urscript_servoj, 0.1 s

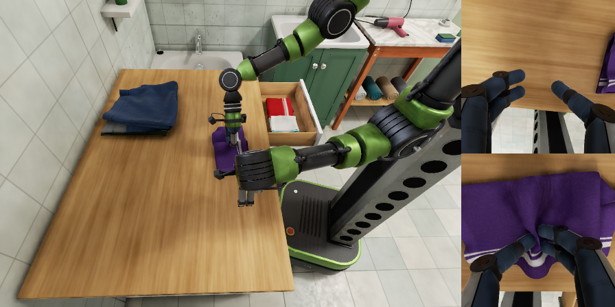R joints -31 36 29 43 -67 77, 525 121 883, 1 -1 -100, 43 -90 2, 2, tips 0 -11 145, 12 8 146, -12 8 145. L joints 33 -1 94 39 -100 82, 421 360 945, 0 0 -100, 34 -94 0, 32, tips 0 25 145, 12 -24 147, -12 -24 146. Torso joints 825. Base. Camera 380 705 1564, 15 -60 -78, -96 -28 3
servoj([-0.5359, 0.6356, 0.4981, 0.7471, -1.1744, 1.3497]) # right
rq_move(250) # right
set_thumb([0.000, -0.011, 0.145]) # right
set_index([0.012, 0.008, 0.146]) # right
set_middle([-0.012, 0.008, 0.145]) # right
servoj([0.5746, -0.0193, 1.6383, 0.6880, -1.7513, 1.4230]) # left
rq_move(190) # left
set_thumb([0.000, 0.025, 0.145]) # left
set_index([0.012, -0.024, 0.147]) # left
set_middle([-0.012, -0.024, 0.146]) # left
set_torso([0.825])
set_base([0.000, 0.000, 0.0000])

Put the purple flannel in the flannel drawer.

servoj([-0.5362, 0.6424, 0.4801, 0.7502, -1.1667, 1.3420]) # right
rq_move(255) # right
set_thumb([0.000, 0.011, 0.133]) # right
set_index([0.012, -0.008, 0.138]) # right
set_middle([-0.012, -0.007, 0.138]) # right
servoj([0.5734, -0.0176, 1.6303, 0.6873, -1.7468, 1.4203]) # left
set_thumb([0.000, 0.026, 0.145]) # left
set_index([0.012, -0.025, 0.147]) # left
set_middle([-0.012, -0.023, 0.147]) # left
set_torso([0.834])
set_base([0.000, 0.000, -0.0005])
